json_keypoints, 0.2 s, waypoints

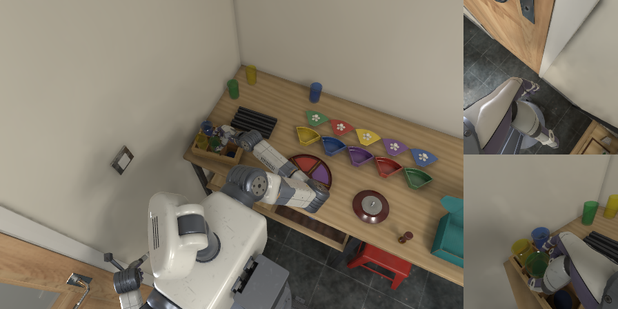R 398 -445 104, 52 48 -71, 68 -73 0, 38, tips 15 11 124, 15 84 125, 7 44 63, -10 43 56, -22 41 51. L 355 129 96, 12 -71 -70, -34 -69 64, 96, tips 15 12 123, 21 -106 124, 4 -106 125, -13 -107 122, -28 -104 102. Base. Camera -182 72 1430, 32 -33 -89, -84 -53 -10
{"right": {"points": [335.6, -502.6, 189.1, 377.9, -423.6, 104.2, 417.5, -466.5, 104.1], "thumb": [14.9, 10.7, 124.3], "index": [15.3, 83.9, 125.4], "middle": [6.5, 44.4, 63.1], "ring": [-10.1, 43.1, 55.9], "little": [-22.1, 41.3, 50.8]}, "left": {"points": [341.4, 213.8, 180.0, 335.5, 89.1, 133.4, 375.3, 168.9, 59.2], "thumb": [15.1, 12.0, 123.1], "index": [21.1, -105.6, 124.2], "middle": [4.0, -106.2, 125.3], "ring": [-12.6, -106.9, 121.5], "little": [-28.2, -104.4, 102.2]}, "base": [0.0, 0.0, 0.000]}

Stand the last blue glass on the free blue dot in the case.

{"right": {"points": [335.3, -502.9, 189.1, 375.2, -421.1, 104.3, 419.9, -469.5, 104.1], "thumb": [15.0, 4.8, 124.3], "index": [15.3, 88.3, 125.3], "middle": [6.5, 43.4, 71.1], "ring": [-10.1, 42.1, 60.9], "little": [-22.1, 40.3, 54.9]}, "left": {"points": [341.5, 213.7, 180.1, 335.6, 89.0, 133.4, 375.3, 168.8, 59.2]}}
